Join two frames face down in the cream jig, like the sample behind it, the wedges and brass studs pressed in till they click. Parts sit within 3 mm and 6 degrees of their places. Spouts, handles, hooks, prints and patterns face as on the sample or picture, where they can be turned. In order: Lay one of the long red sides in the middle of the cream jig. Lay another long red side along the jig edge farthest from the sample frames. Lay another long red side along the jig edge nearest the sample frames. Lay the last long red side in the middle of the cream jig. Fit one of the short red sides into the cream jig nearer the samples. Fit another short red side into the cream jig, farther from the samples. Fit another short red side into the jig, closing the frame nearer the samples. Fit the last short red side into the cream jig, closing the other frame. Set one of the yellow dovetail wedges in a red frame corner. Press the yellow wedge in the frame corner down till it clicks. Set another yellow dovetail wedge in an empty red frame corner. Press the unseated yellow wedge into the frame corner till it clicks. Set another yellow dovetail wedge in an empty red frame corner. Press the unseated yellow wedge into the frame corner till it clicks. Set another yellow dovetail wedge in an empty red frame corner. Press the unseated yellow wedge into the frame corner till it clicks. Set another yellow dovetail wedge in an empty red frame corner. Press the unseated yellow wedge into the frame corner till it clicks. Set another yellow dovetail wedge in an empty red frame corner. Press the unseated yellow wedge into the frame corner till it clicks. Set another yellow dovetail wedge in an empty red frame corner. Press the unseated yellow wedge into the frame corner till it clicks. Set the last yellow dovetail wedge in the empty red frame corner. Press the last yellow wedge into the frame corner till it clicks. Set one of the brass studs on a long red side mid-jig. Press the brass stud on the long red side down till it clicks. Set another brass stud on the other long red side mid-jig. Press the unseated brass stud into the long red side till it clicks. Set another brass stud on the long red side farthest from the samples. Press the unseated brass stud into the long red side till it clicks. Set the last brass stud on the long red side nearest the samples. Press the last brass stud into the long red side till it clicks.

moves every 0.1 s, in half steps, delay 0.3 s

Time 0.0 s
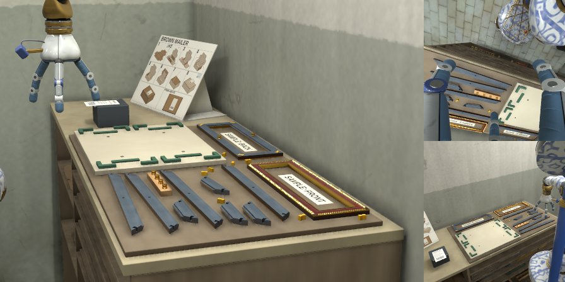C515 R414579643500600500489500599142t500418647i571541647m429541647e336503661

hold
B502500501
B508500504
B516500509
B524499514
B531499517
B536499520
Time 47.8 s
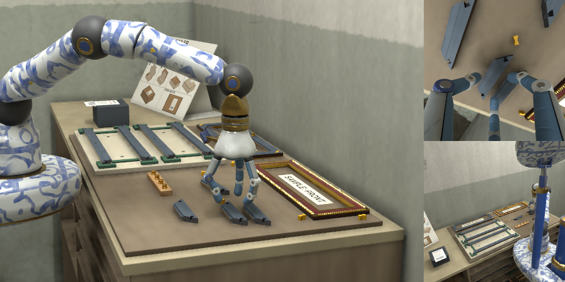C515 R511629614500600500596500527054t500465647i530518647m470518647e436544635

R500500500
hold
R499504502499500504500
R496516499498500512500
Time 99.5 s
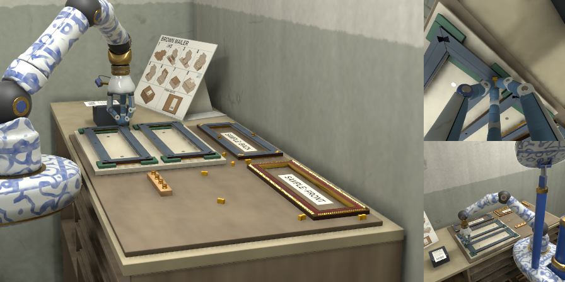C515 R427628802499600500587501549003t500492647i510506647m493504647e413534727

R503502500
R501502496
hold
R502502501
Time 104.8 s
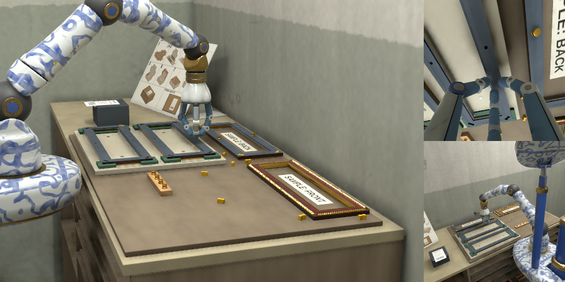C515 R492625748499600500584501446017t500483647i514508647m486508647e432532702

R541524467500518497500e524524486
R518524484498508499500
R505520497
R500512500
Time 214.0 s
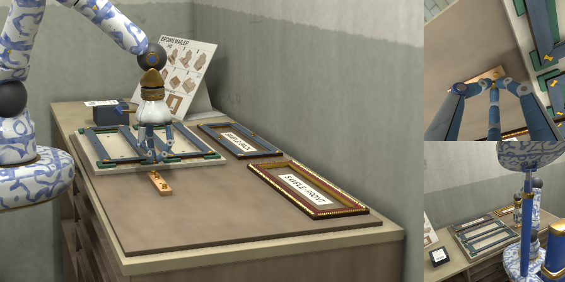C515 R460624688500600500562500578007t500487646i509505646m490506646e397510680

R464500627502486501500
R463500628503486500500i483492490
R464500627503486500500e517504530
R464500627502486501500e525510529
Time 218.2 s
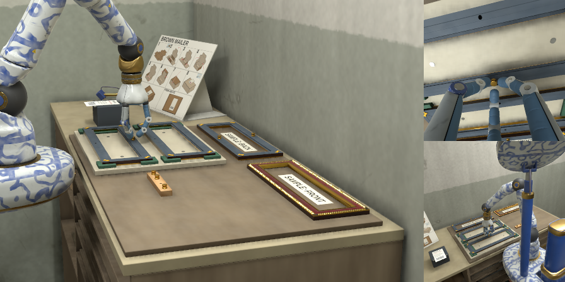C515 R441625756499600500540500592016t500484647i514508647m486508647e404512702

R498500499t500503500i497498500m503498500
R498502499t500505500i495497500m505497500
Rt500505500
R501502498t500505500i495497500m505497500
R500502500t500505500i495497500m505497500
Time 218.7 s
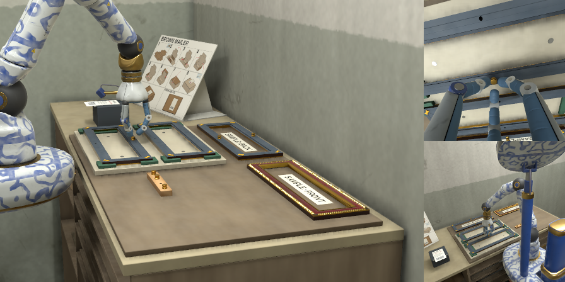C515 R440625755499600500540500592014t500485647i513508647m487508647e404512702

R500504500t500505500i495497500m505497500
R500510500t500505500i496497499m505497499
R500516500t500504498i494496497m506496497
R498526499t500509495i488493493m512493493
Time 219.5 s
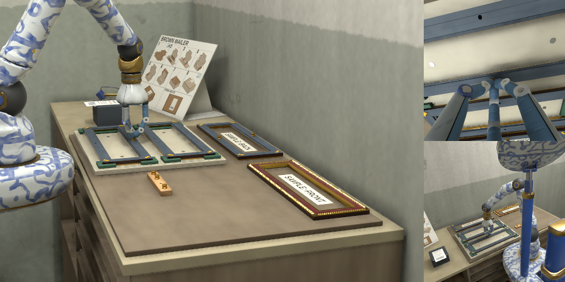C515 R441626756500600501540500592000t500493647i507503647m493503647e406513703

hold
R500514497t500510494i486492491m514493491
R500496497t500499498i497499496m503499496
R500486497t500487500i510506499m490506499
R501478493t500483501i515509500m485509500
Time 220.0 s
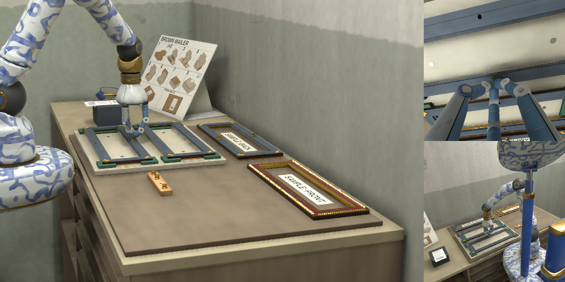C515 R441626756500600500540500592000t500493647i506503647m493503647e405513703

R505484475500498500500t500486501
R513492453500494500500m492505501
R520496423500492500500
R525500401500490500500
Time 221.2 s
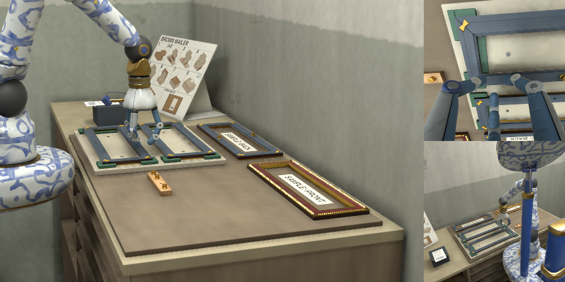C515 R451623713499600501527499596033t500476647i521512647m479512647e394508686

hold
hold
hold
R500500500 B500496500
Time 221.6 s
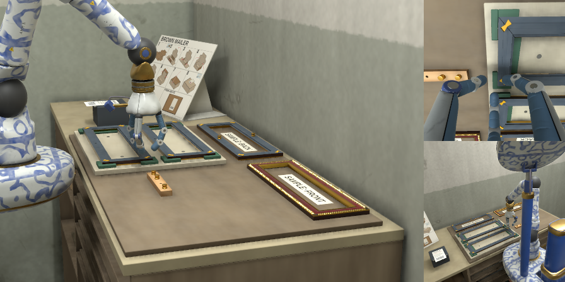C515 R454623702499600501523500597033t500476647i521512647m479512647e394509683

B500486499
B501474498
B501464497
B501462497
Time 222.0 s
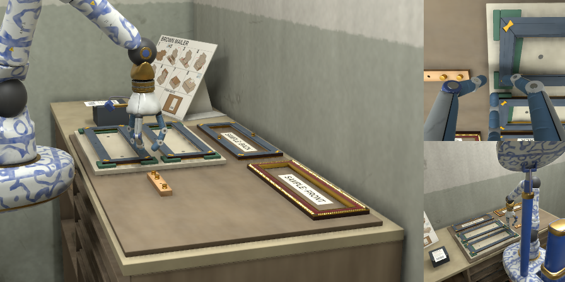C515 R454623701499600500523500597033t500476647i521512647m479512647e394509681

B501467498
B500478499
B500490499
hold
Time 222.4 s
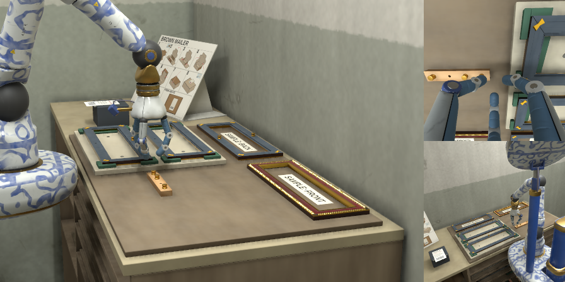C515 R459623685499600500524500597033t500476647i521512647m479512647e399509666

hold
hold
hold
hold
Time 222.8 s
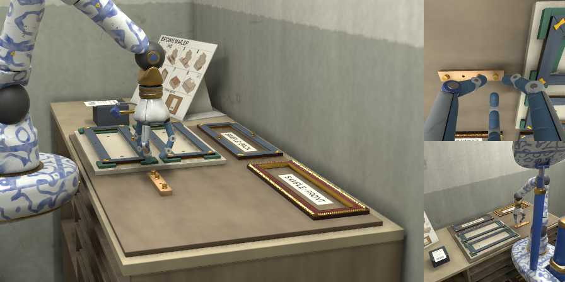C515 R461623682499600500524500597033t500476647i521512647m479512647e400509664

R500502500i499500500
R502516501t500505500i495497500m504498500
R503530505
R505536504t500505500i496497500m504498500
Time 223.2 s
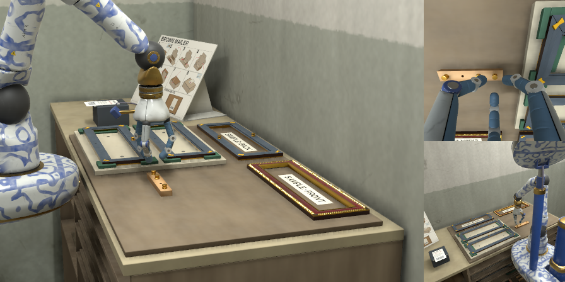C515 R461623682499600500524500597033t500476647i521512647m479512647e400509664

R502536501t500502499i497498499m502499499
R500526500t500506498i492496497m507496497
R500516500t500501499i498499499m501499499
R500508500t500505498i494496497m506496497
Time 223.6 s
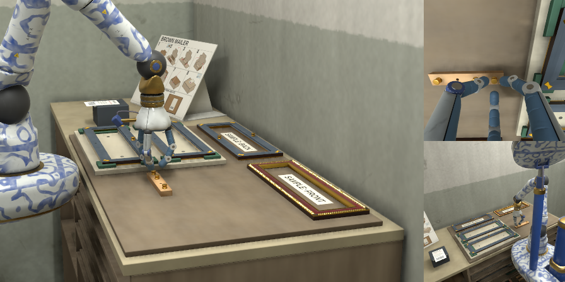C515 R461630682499600500524500597022t500481646i516509647m483510646e406511662

Rt500498502i503502502m499501502
Rt500501500i498499499m502499500
Rt500497502i504502502m497502502
Rt500501501i500500501m500500501
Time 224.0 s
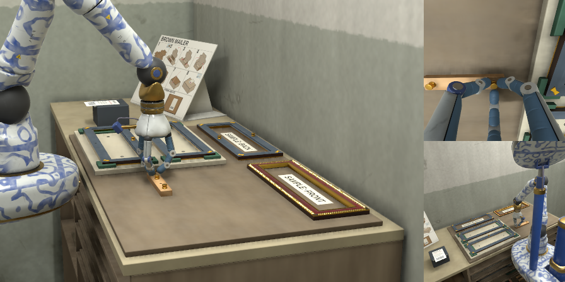C515 R461632682499600500524500597013t500485645i512507645m487507644e408512661

Rt500503501i498499501m502499501
Rt500504501
Rt500505500i496498500m504498500
Rt500506499i496498500m504498500
Rt500502499i499499500m501499500
Rt500506497i493496496m507496496
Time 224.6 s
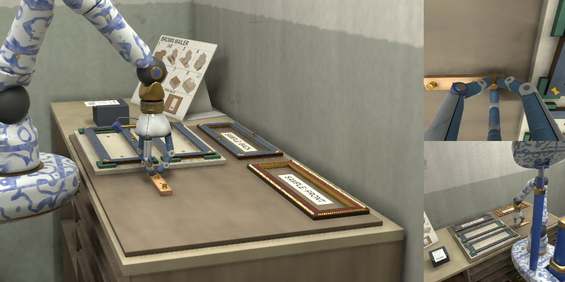C515 R461632682499600500524500597011t500486647i511507646m487507647e407512661

Rt500511494i487493492m513493492
Rt500514492i484491489m516491489
Rt500513493
hold
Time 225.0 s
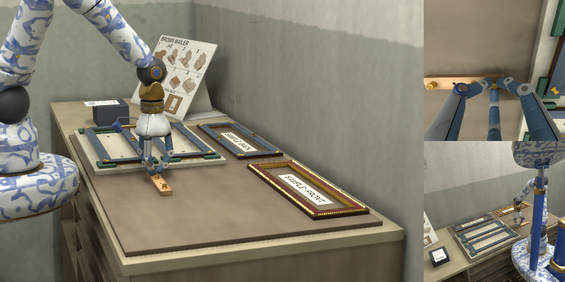C515 R461632682499600500524500597008t500488647i510506647m489506647e407512661

Rm515492491
hold
R499498502
R499488502
R500476500
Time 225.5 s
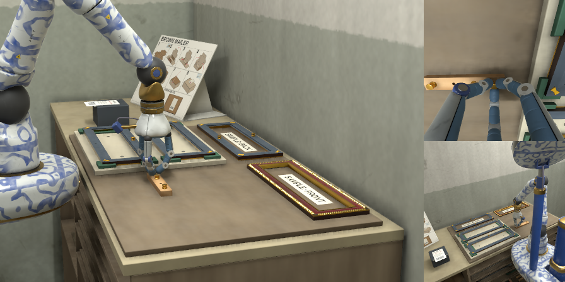C515 R461632682499600500524500597007t500489646i509506646m490506646e407512661

R500464500
R499456507
R498460527
R496472554
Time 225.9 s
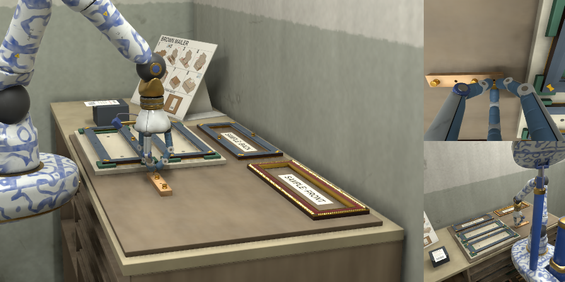C515 R461628682499600500524500597007t500489646i509506646m490506646e404510663

R496486586
R494496610
R491500620
R491500623
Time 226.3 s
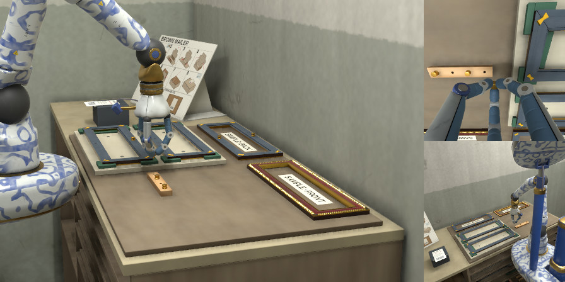C515 R461621694500600500524500597007t500489646i509506646m490506646e402509668

R491500626
R493500627e548524540
R491500626e548526545
R491500623e545528556
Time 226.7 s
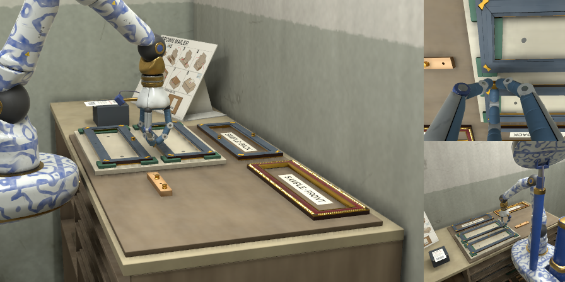C515 R459621721499600499524501597007t500489646i509506646m490506646e410512676

R491500620e539530559
R491500610
R494506581
R498514553
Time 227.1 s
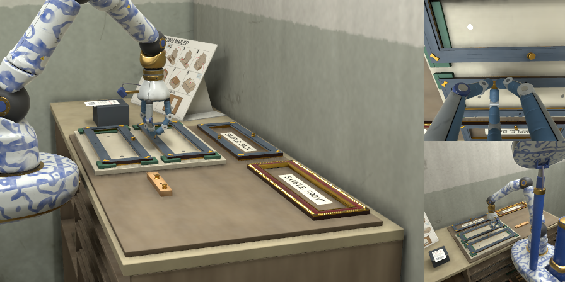C515 R457621748499600499524501597007t500489646i509506646m490506646e420518688

R499516523
R500516506
hold
hold
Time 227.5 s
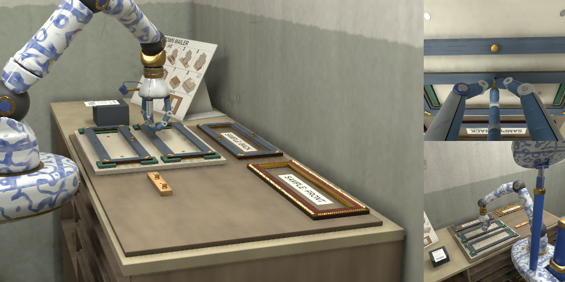C515 R456624761499600499524501597007t500489646i509506646m490506646e425523696

R500500500
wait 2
R498504499
R500510497
R500512497
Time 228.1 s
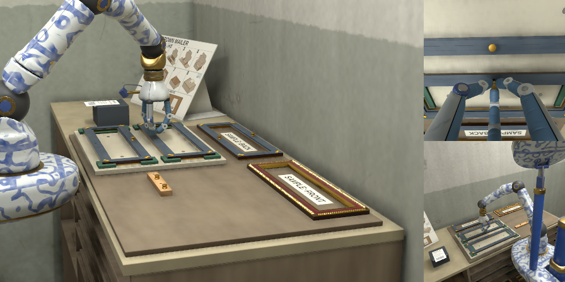C515 R456625761499600500524501597007t500489646i509506646m490506646e425524696

R500510500
hold
hold
hold
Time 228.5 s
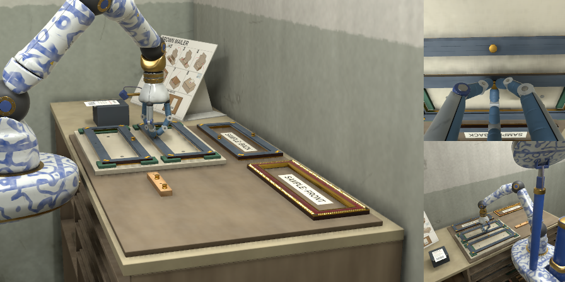C515 R456627760499600500524500597007t500489646i509506646m490506646e426524697

R498502499
R498506499
hold
hold
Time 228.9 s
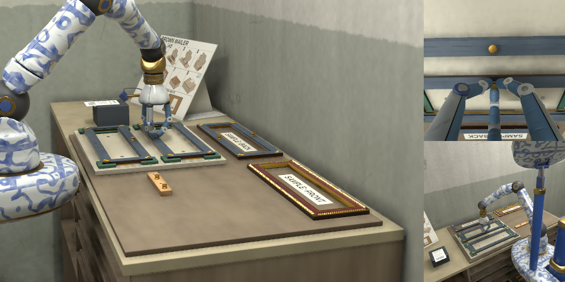C515 R456628760499600500524500597007t500489646i509506646m490506646e426524697

hold
Rt500506497i492495495m508495496
Rt500501500i499500500m501500500
Rt500499500i501500500m499500500
Rt500498500i501501500m499501500
Rt500498499i501501499m498501499
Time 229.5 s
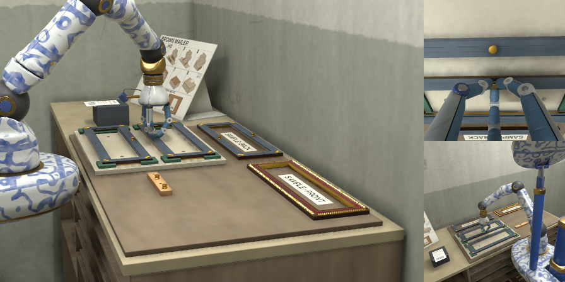C515 R456628760499600500524500597009t500488647i511506646m489507646e426524697

Ri501501499
Rt500499500i501501500
Rt500499500i501501500
R500492500t500498501i502501501m500500501
R500480500
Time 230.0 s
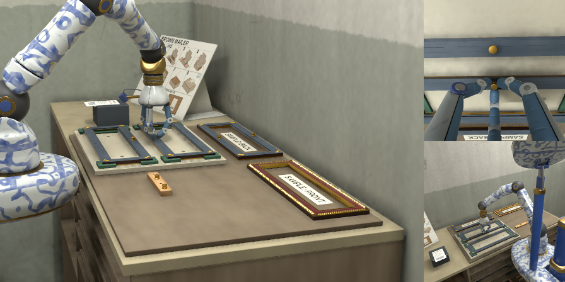C515 R456628760499600500524500597013t500486646i512507646m487508646e426524697

R500478500m499500501
R501488498
hold
hold
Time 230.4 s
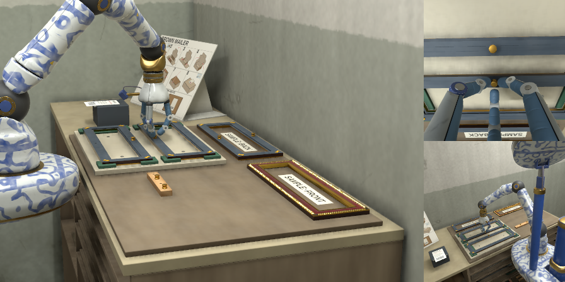C515 R456625760499600500524500597016t500484647i513508646m486508647e425523696

hold
R499500502t500506500i496497500m504498500
hold
Rt500506500i496497500m505497500
R500500500t500506500i496497500m505497500
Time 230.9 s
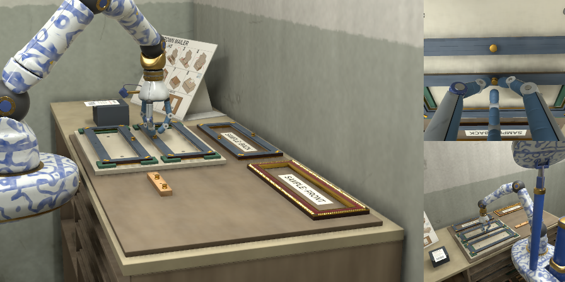C515 R456625760499600500524500597014t500485647i513508647m486508647e425523696

Rt500506500i496498500m505497500
Ri495498500m505497500
R500500500t500502499i497498499m503498499
R500502500t500506497i494496497m506496496
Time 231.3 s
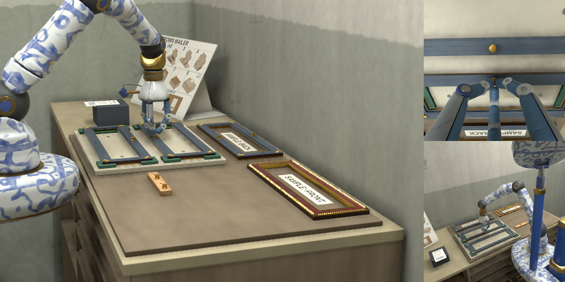C515 R456625760499600500524500597001t500493647i508505647m492505647e425523696

Rm506496496
R500502500
R500506500
R500514500
R500520500
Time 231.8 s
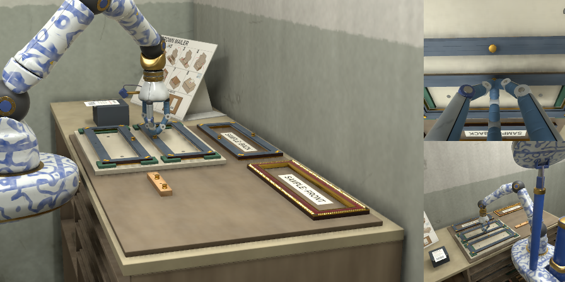C515 R456625760499600500524500597000t500494647i507504647m493504647e425523696

R500532500t500509496i490494494m510494494
R500536500t500513493i485491490m515491490
hold
Rm515490491
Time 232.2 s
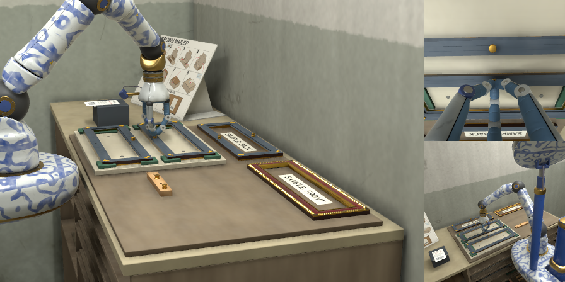C515 R456626760500600500524500597000t500494647i507505647m493505647e425524697

hold
hold
R500514500t500510495i488492492m513491492
R500496500t500498499i499498497m502497497
R501484498t500485500i511505500m490504500
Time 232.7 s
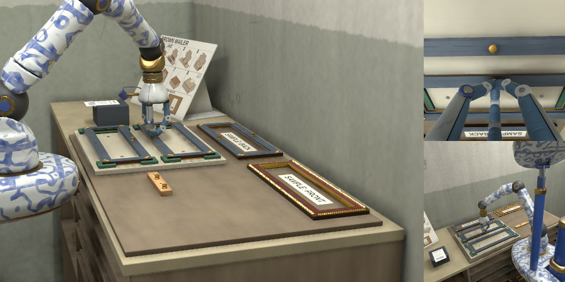C515 R456626760500600500524500597000t500495646i506505646m493505646e425524697

R501478493t500481500i515507500m485507500
R502484473i513507501
R504492449m492505501
R508496418e482476446
